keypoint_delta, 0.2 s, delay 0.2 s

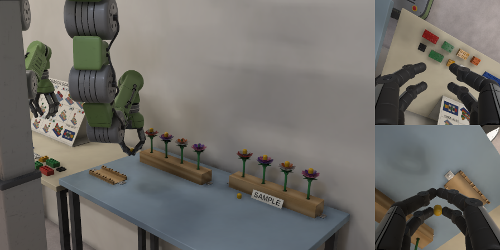R -199 552 1498, -1 100 0, -100 -1 -6, 0, tips 18 -7 146, 18 6 146, -18 14 146, -18 -14 146. L -584 477 1718, 0 100 0, -96 0 28, 36, tips 18 26 147, 18 -26 147, -18 -25 147, -18 26 147. Base. Camera 1453, 0 29 96, 100 -1 0

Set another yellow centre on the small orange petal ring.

R585459529502501492504501507t500502499i500496498m500494498r500506498 L500500500500500500500500500t500500501i500500500m500500500r500500500 B500500500
